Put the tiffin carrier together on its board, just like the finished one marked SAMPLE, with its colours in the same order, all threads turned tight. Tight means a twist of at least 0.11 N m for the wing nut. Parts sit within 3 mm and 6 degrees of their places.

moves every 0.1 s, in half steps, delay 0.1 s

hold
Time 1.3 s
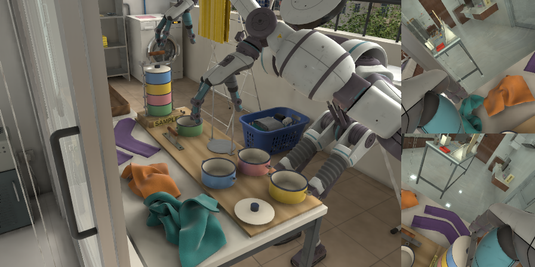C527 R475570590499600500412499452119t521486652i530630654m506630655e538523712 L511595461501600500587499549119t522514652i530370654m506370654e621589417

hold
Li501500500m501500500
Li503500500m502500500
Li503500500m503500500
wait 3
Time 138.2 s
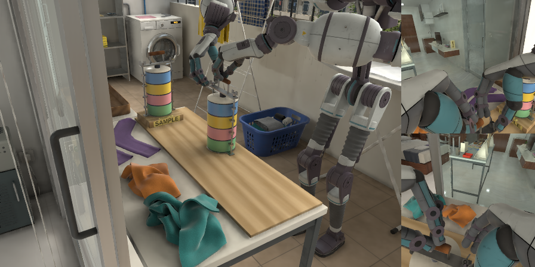C527 R508594538530591471415512449029t518533653i533583654m509583654e528528682 L519587524475586545596515525000t524449653i533437655m510431656e664550461

R473502468t504499500
R462502481t504502500
R457502495t503504500
R463502511t502506500
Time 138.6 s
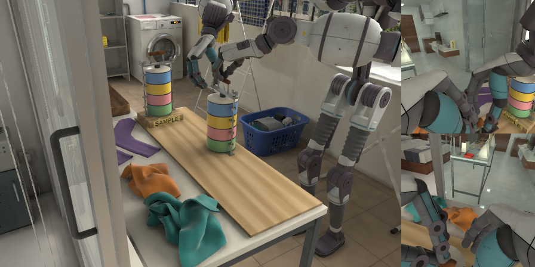C527 R504594532531591471415512449035t522527654i533583654m509583654e527529675 L519587524475586545596515525000t524449653i533437655m510431656e664550461

R472502526t500507499 L500522502
R489502535t498506499
R505502538t496503499
R521502530t495501500e505492532
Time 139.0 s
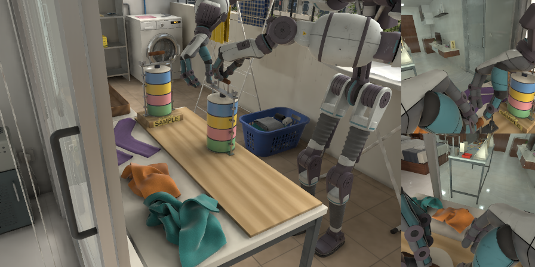C527 R500594536530591471415512449028t526535653i533583654m509583654e527529679 L519587524475586545596515525000t524449653i533437655m510431656e664550461

R532502517t495498500
R534504499t495494501
R533506483t497492501
R522502480t500492501
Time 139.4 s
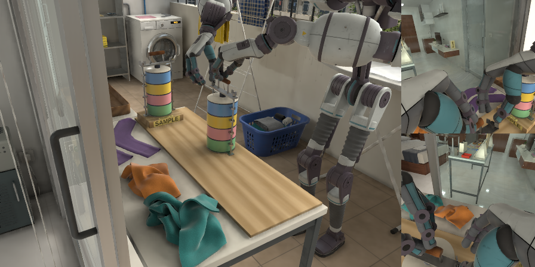C527 R505594540530591470415511449024t519538652i533583654m509583654e528528684 L519587524475586545596515525000t524449653i533437655m510431656e664550461

Rt502494501
Rt503496501
Rt504498501
Rt504500501
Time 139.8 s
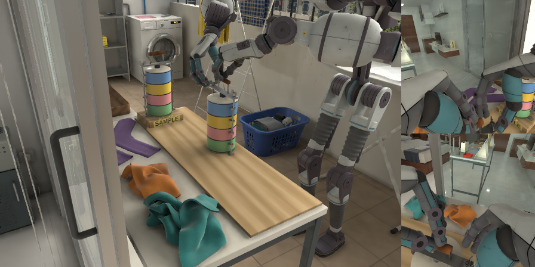C527 R508594538530591471415512449032t518530653i533583654m509583654e528529682 L519587524475586545596515525000t524449653i533437655m510431656e664550461

R498502494t504501500
R496504480t503502500
R493506468t503503500
R481506465502502500500
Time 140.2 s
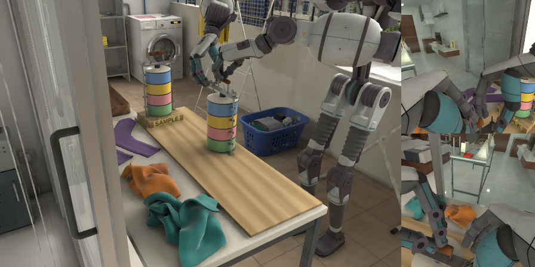C527 R508594537530591471415512449033t521530654i533583654m509583654e528529681 L519587524475586545596515525000t524449653i533437655m510431656e664550461

R467506471t503504499
R459504487e497494482
R458504505t501505499
R468502523t499504499
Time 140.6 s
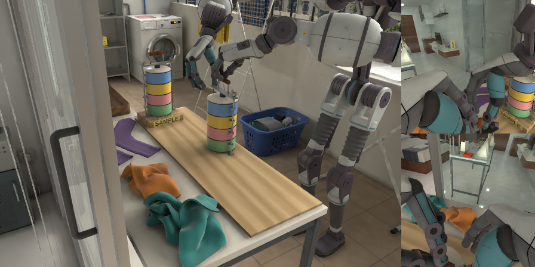C527 R503595532530591471415513449031t524531654i533583654m509583654e527529675 L519587524475586545596515525000t524449653i533437655m510431656e664550461

R481504534t497503499
R501504536t496501500
R517504533
R532504519t496498501
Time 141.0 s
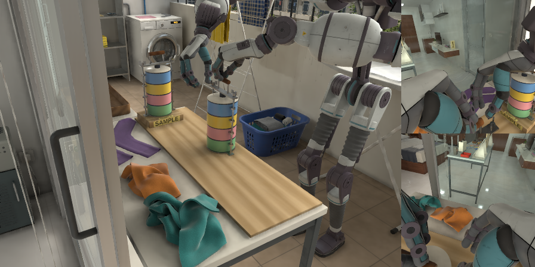C527 R499594537530591471414512450026t524536652i533583654m509583654e527529680 L519588524475586545596515525000t524449653i533437655m510431656e664550461

R537502505t497496501
R535502485t498494501e498496494
R526502470t500494501e496496478
R509502459t502495501e493498464
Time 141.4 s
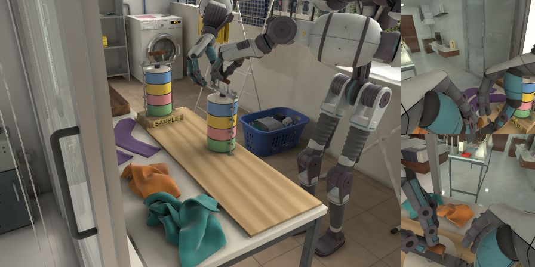C527 R506595540530591471414512450027t518536653i533583654m509583654e528529683 L519587524475586545596515524000t524449653i533437655m510431656e664550461

R491502459
R473504466t504500500
R460502479t504502500
R458504499t503504499
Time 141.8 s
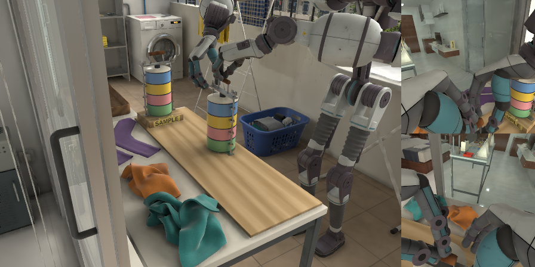C527 R505594532530591471415512449035t520528654i533583654m509583654e527529675 L519587524475586545596515525000t524449653i533437655m510431656e664551460

R463504515t501505499
R476504530t500506499
R491504537t498505499
R511504535e505494538
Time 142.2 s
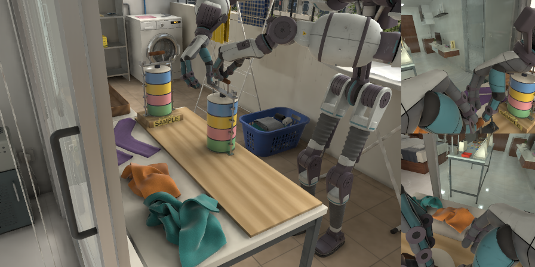C527 R500594535530591471415512450030t525532653i533583654m509583654e527529677 L519587524475586545596515525000t524449653i533437655m510431656e664551460

R526502526t496500500e505492532
R535502509
R536504493t497495501 L500524500
R529504482t499494501
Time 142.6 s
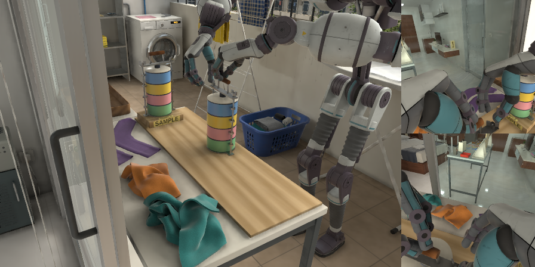C527 R504594540529591471414512450024t521538652i533583654m509583654e528528683 L519587524475586545596515525000t524449653i533437655m510431656e664551460

R516504475t501494501
R506504473t502495501
R498502476502498500500t503497501
R499500490511492507500t504499501
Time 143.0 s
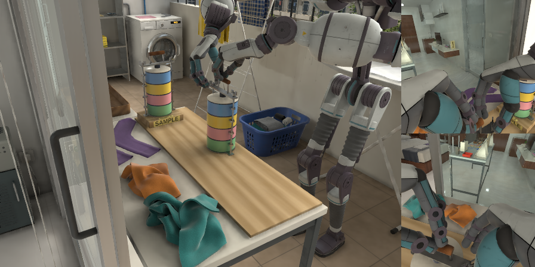C527 R508595537530591471415512449031t518531653i533583654m509583654e527529680 L519588524475586545596515525000t524449653i533437655m510431656e664551460

R504498504519486516500
R509496511524482522500t503502500e494464478
R507496511524482522500t501503499e496464480
R503498508515488513500t500503499
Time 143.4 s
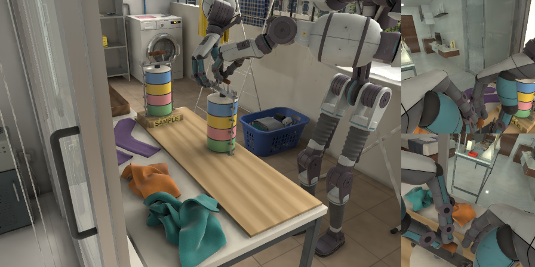C527 R509594538523596484418510443032t522530654i533583654m509583654e526525676 L519588524475586545596515525000t524449653i533437655m510431656e664551460

R500502502506494503500
Rt499500500
hold
hold
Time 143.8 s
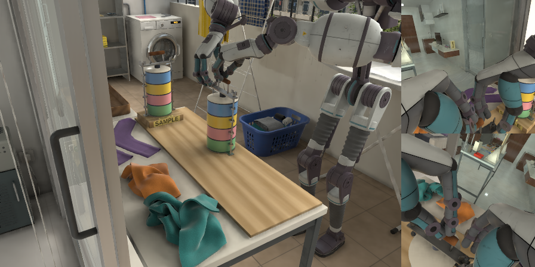C527 R510594539517598491421509439030t522533653i533583654m509583654e526522675 L519588524475586545596515525000t524449653i533437655m510431656e664550461

hold
R498504496
R496504496
hold
hold
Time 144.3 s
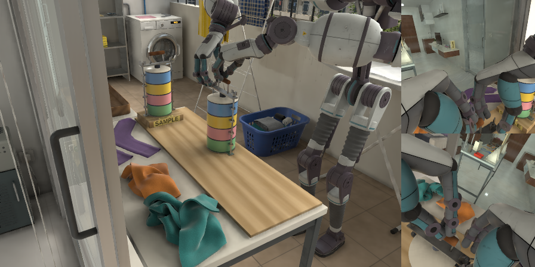C527 R510594539517598491421509439030t522533653i533583654m509583654e526522674 L519588524475586545596515525000t524449653i533437655m510431656e664550461

hold
R498502500500512500500t500503500i500498500m500497500
R500500500500520500500t500505500i500497500m500495500
R500502500500516500500i500497500m500495500
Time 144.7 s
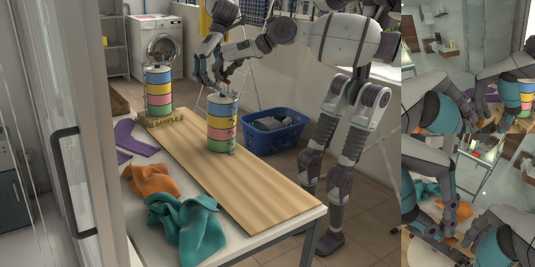C527 R509594539517598490418509444027t522534653i533582654m509582654e526522674 L519588524475586545596515525000t524449653i533437655m510431656e664550461

R498504500502506500500t500504500i500497500m500495500
R496506498t500504500i500497500m500495500
Rt500504500i500497500m500495500
Rt500504500i500497500m500495500
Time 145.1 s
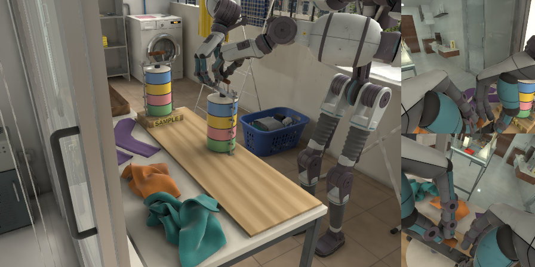C527 R510594539517598490415509448016t522540653i533578654m509575654e526523674 L519588524475586545596515525000t524449653i533437655m510431656e664550461

Rt499504500i500496500m500495500
Rt499504500m500495500
Rt500499500i500496500m500500499
Rt500499500i500496500
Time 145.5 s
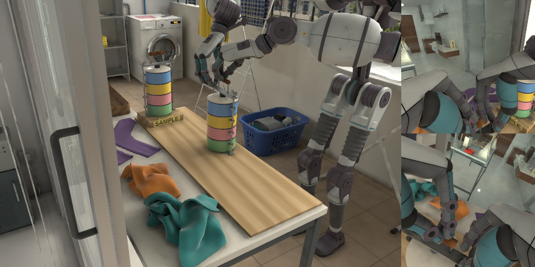C527 R510594539516598490415509448009t521543654i533573654m509571655e526523673 L519588524475586545596515525000t524449653i533437655m510431656e664550461

Ri500496500
Ri500496500
R498502500500502500500i500496500
R498502500500512500500i500496500
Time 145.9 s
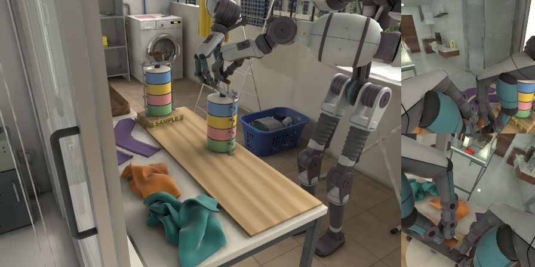C527 R510594539517598490415509448008t521542653i533568654m509572654e526523673 L519588524475586545596515525000t524449653i533437655m510431656e664550461

R498502500500524500500t500506498i500499499m500498499
R498502498500532500500t501515496i499496498m499493498e497498482
R500504498500532500500t502523492i498492496m499489495
R500504498502532500500t503523491i498492496m499488494
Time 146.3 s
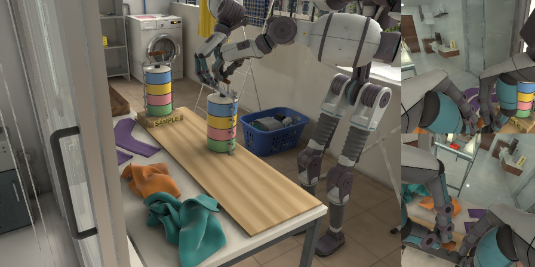C527 R510594539514598486406509466000t521547652i532563653m509572654e526523671 L520588524475586545596515525000t524449653i533437655m510431656e664551460

R498504498502530500500t503522492i499493497m499487494
R496504498502520502500
hold
hold
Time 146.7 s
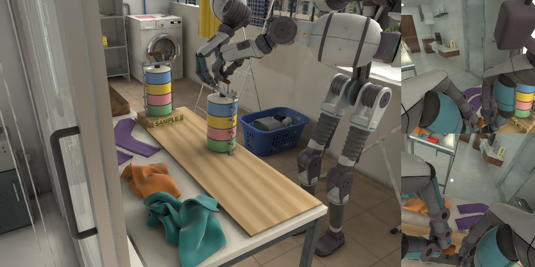C527 R510594539512598485402508479000t520548652i533562652m509572654e526524668 L519588524475586545596515525000t524449653i533437655m510431656e664551460

R496504498500512500500
R498504498500524500500t504521492m498485493e500498480
R498504496500530500500
R498504496502528500500
